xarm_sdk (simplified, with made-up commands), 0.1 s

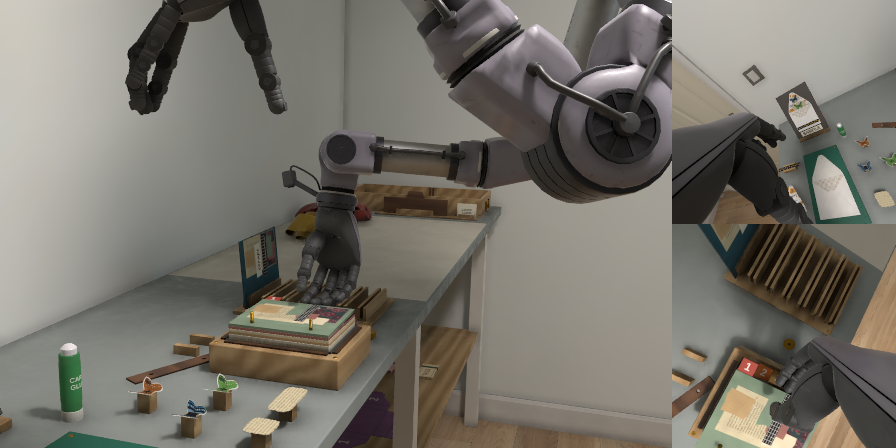R 474 -225 93, 34 68 -64, -28 -58 -76, 21, tips 15 29 124, 22 65 126, 5 65 126, -12 66 122, -32 66 109. L 527 210 393, 0 0 -100, -100 0 0, 96, tips 15 12 123, 26 -105 124, 5 -106 125, -16 -106 122, -40 -102 103. Base. Camera 387 899 407, 4 -98 -18, -100 -4 1
right.set_servo_cartesian([473.5, -225.0, 93.0, -130.1, -0.4, -26.1])
right.set_gripper_position(188)
right.move_thumb(14.8, 28.8, 124.0)
right.move_index(22.1, 65.3, 125.6)
right.move_middle(5.0, 64.8, 125.6)
right.move_ring(-12.5, 66.0, 121.8)
right.move_little(-32.1, 66.2, 109.2)
left.set_servo_cartesian([526.6, 210.0, 393.5, -179.9, -0.3, -89.7])
left.set_gripper_position(850)
left.move_thumb(15.0, 12.0, 123.1)
left.move_index(25.9, -105.4, 124.4)
left.move_middle(5.0, -106.2, 125.3)
left.move_ring(-16.1, -106.4, 121.7)
left.move_little(-39.7, -102.0, 103.2)
base.move(0.0, 0.0, 0.0)

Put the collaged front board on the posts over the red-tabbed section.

right.set_servo_cartesian([471.0, -239.0, 103.5, -132.5, -2.2, -23.1])
right.set_gripper_position(185)
right.move_thumb(14.7, 28.4, 124.5)
right.move_index(22.5, 65.1, 125.5)
right.move_middle(5.0, 64.4, 125.5)
right.move_ring(-12.5, 65.0, 121.8)
right.move_little(-31.9, 65.4, 109.4)
left.set_servo_cartesian([526.7, 209.8, 393.4, -179.9, -0.3, -89.7])
base.move(0.1, -0.1, 0.0)
